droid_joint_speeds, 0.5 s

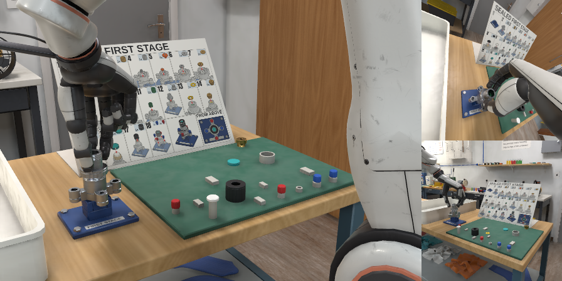R joints -15 6 109 -56 59 62, 622 51 127, -1 0 -100, 75 -66 -1, 36, tips 21 37 176, 34 95 178, 9 95 178, -14 57 92, -30 55 83. Torso joints 448. Base. Camera -97 340 406, 75 -57 -32, -61 -80 0

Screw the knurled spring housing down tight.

[0.13, -0.11, 0.13, 0.36, -0.46, -0.57, 0.80, 0.000, 0.005, 0.001, 0.000, -0.007, 0.000, 0.000, -0.004, 0.000, 0.000, 0.000, 0.000, 0.000, 0.000, 0.000, 0.000, 0.000, 0.000, 0.000]
